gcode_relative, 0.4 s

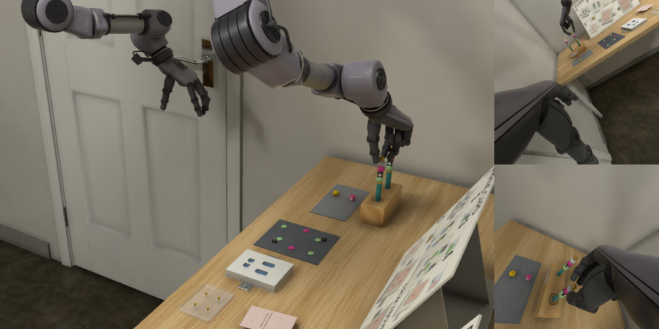R 297 -432 162, -1 -1 -100, 100 2 -1, 20, tips 15 29 124, 22 64 125, 5 64 125, -11 40 64, -27 38 58. L 160 155 136, 0 -1 -100, -50 86 0, 96, tips 15 12 123, 26 -105 124, 5 -106 125, -16 -106 122, -40 -102 103. Base. Camera -699 -1166 699, 58 70 -42, 77 -64 1

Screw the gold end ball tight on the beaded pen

T1 G91 G1 X-0.3 Y-0.9 Z-0.1 A-0.4 B-0.1 C24.4 S19.1
